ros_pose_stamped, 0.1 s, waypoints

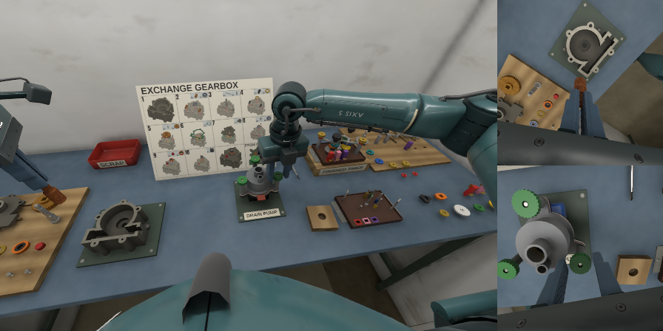R 449 -144 977, -1 0 -100, 13 -99 -1, 35. L 391 328 1101, 1 0 -100, -91 -42 -1, 5. Base. Head -9 45. Camera 110 -12 1363, 70 -11 -70, -15 -99 0
right_pose: {position: {x: 0.4493, y: -0.1435, z: 0.9769}, orientation: {x: -0.998, y: -0.068, z: 0.006, w: 0.002}}
right_gripper: {position: 0.0352}
left_pose: {position: {x: 0.3914, y: 0.3280, z: 1.1014}, orientation: {x: -0.843, y: 0.539, z: -0.003, w: 0.001}}
left_gripper: {position: 0.0048}
base: {forward: 0.0000, left: 0.0000, turn_left: 0.000}
head: {pan: -0.149, tilt: 0.780}

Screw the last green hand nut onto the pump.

right_pose: {position: {x: 0.4490, y: -0.1434, z: 0.9777}, orientation: {x: -0.943, y: -0.332, z: 0.005, w: 0.005}}
right_gripper: {position: 0.0362}
left_pose: {position: {x: 0.3915, y: 0.3280, z: 1.1016}, orientation: {x: -0.842, y: 0.540, z: -0.008, w: -0.005}}
left_gripper: {position: 0.0000}
base: {forward: -0.0004, left: -0.0004, turn_left: 0.000}
head: {pan: -0.152, tilt: 0.780}
